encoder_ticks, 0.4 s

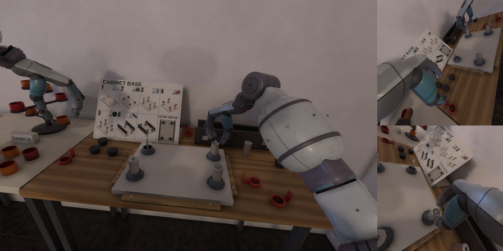R joints 102 23 -45 83 70 -83 -15, 871 -17 116, 1 1 -100, 50 87 1, 34, tips 21 31 153, 34 85 154, 9 85 154. L joints 106 91 -52 117 96 -70 6, 612 458 219, -1 -1 -100, -92 38 0, 52, tips 21 -22 154, 34 -94 155, 9 -94 154. Torso joints 290. Camera 282 -114 436, 85 32 -43, 38 -93 5
3208,2309,1537,2988,2847,1105,1876,34,21,31,153,34,85,154,9,85,154,3255,3080,1461,3383,3139,1254,2114,52,21,-22,154,34,-94,155,9,-94,154,290

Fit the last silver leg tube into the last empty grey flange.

3291,2280,1564,2784,2957,1030,1607,42,21,27,153,34,89,154,9,89,154,3255,3080,1461,3383,3139,1254,2114,52,21,-22,154,34,-94,155,9,-94,154,290
